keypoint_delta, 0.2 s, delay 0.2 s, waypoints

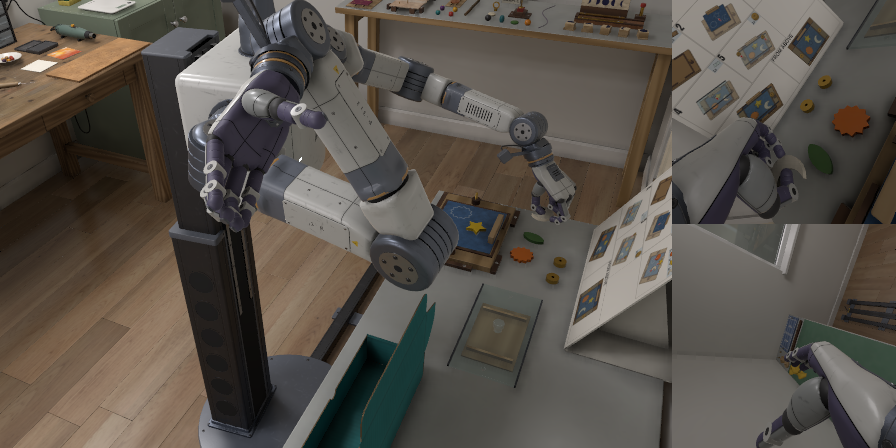R -71 295 500, 39 -5 -92, -77 53 -36, 96, tips 15 -12 123, 21 106 124, 4 106 125, -13 107 122, -28 104 102. L 479 899 1225, 1 100 1, -61 -1 79, 7, tips 18 -31 106, 18 -62 108, 6 -44 66, -10 -42 59, -21 -40 53. Base. Camera 940, -2 59 81, 100 3 0

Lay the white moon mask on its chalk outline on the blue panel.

R501500500 L441496496494501486503501512t500498499i500503499m500500500r500501501l500500500 B500500500
